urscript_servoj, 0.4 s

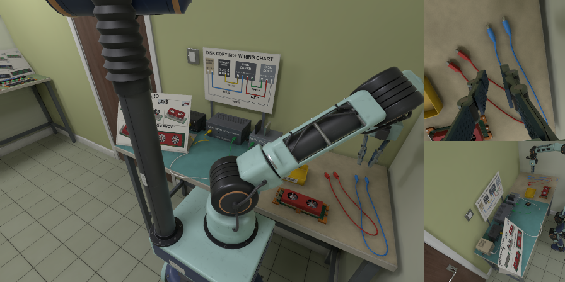R joints 56 53 46 70 -38 71 -11, 557 -316 991, 2 -1 -100, 1 -100 1, 23. Torso joints 381. Base. Camera -300 -156 1527, 70 45 -56, 53 -85 -2
servoj([0.9721, 0.9221, 0.8083, 1.2245, -0.6561, 1.2340, -0.1845])
rq_move(212)
set_torso([0.381])
set_base([0.000, 0.000, 0.0000])

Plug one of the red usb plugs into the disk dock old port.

servoj([0.9301, 0.9738, 0.7954, 1.1536, -0.6716, 1.2451, -0.2191])
rq_move(218)
